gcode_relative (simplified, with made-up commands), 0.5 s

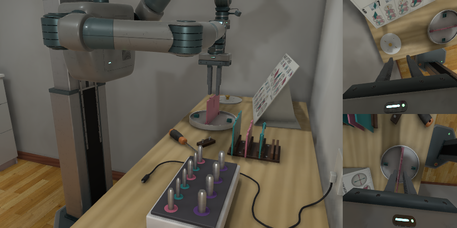R 468 202 143, 0 0 -100, -100 -6 0, 22. L 381 520 270, 0 0 -100, 0 -100 0, 48. Base. Camera 877 -943 456, -45 83 -32, 88 47 -1

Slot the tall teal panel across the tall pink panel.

T1 G91 G1 X56.8 Y-76.9 Z25.1 A-0.1 B0.4 C1.2 S28.2
T2 G91 G1 X0.1 Y-0.3 Z0.1
